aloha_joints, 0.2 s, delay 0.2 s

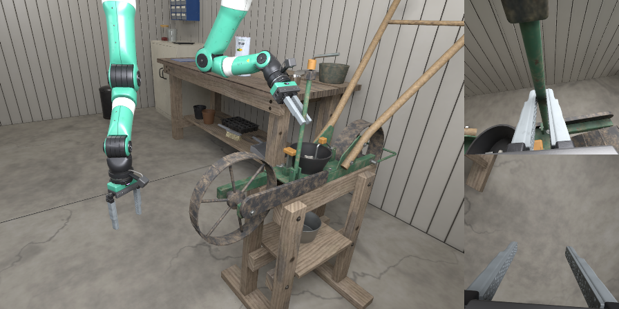R joints 0 2 54 0 -54 127, 226 -200 558, 3 0 -100, 79 -61 2, 80. L joints 48 -39 141 -154 51 -31, 232 335 884, 75 34 -56, 41 -91 0, 14. Torso joints 347. Base. Camera 996 12 1133, -90 13 -42, 13 99 4
[0.840, -0.682, 2.455, -2.694, 0.894, -0.538, 0.17, 0.006, 0.034, 0.940, 0.006, -0.947, 2.213, 1.00, 0.347, 0.000, 0.000, 0.000]

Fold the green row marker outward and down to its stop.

[0.740, -0.520, 2.344, -2.779, 0.886, -0.397, 0.00, 0.001, 0.040, 0.934, 0.007, -0.946, 2.218, 1.00, 0.347, 0.000, 0.000, 0.000]
